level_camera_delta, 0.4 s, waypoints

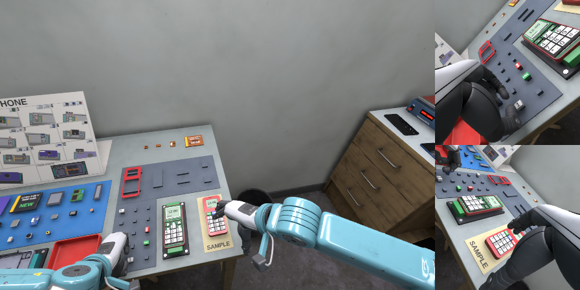R 34 548 229, -17 98 -7, -63 -6 77, 96, tips 15 -12 123, 21 106 124, 4 106 125. L -239 604 181, 0 100 1, 18 1 -98, 5, tips 18 -32 107, 18 -62 108, 7 -44 74. Base. Camera 1456, 0 71 71, 100 0 0

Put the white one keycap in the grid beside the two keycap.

R500500500 L501521504500500500499t500500500i500500500m500500499 B500500500
